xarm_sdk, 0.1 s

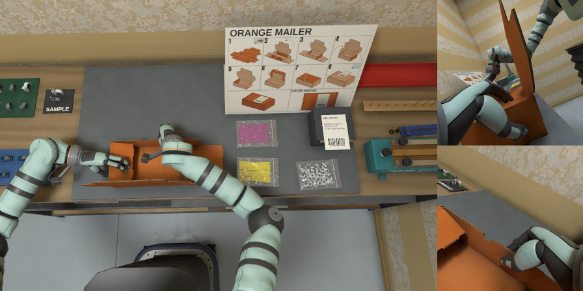R 554 -32 851, -4 33 -94, 100 2 -3, 0, tips 12 32 104, 17 42 105, 3 42 103. L 454 102 855, -33 -53 -78, -20 85 -48, 54, tips 13 -7 104, 18 -70 105, 4 -78 105. Base. Camera 256 -209 1808, 28 0 -96, -2 -100 0
right.set_servo_cartesian([554.3, -31.9, 851.0, -177.9, -19.4, 90.2])
right.set_gripper_position(0)
right.move_thumb(12.3, 32.5, 104.3)
right.move_index(17.3, 41.6, 105.1)
right.move_middle(3.4, 41.9, 103.0)
left.set_servo_cartesian([454.1, 101.9, 855.3, -148.3, -22.8, -180.0])
left.set_gripper_position(566)
left.move_thumb(13.5, -7.4, 104.3)
left.move_index(17.6, -69.5, 105.1)
left.move_middle(3.5, -77.7, 105.1)
base.move(0.0, 0.0, 0.0)

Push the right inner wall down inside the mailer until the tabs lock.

right.set_servo_cartesian([553.4, -32.0, 845.4, -177.9, -19.3, 90.2])
right.move_thumb(14.6, 62.4, 88.4)
right.move_index(15.8, 21.4, 94.1)
right.move_middle(4.6, 30.0, 95.9)
left.set_servo_cartesian([455.6, 101.4, 850.5, -153.9, -27.2, -179.6])
left.set_gripper_position(390)
left.move_thumb(13.1, -13.3, 104.1)
left.move_index(17.4, -67.8, 105.2)
left.move_middle(3.4, -77.4, 105.3)
base.move(-0.1, 0.0, 0.0)
